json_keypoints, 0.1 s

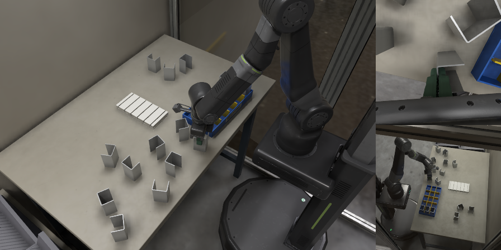R 347 229 62, 0 0 -100, 34 -94 0, 1. Base. Camera -22 839 960, 38 -54 -75, -82 -57 0
{"arm": {"points": [347.2, 229.1, 181.8, 343.3, 239.1, 61.8, 350.5, 218.9, 61.8]}, "base": [0.0, 0.0, 0.000]}

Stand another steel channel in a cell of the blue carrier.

{"arm": {"points": [346.8, 229.4, 184.7, 343.2, 238.7, 64.8, 349.9, 219.9, 64.7]}, "base": [-0.1, -0.1, 0.000]}
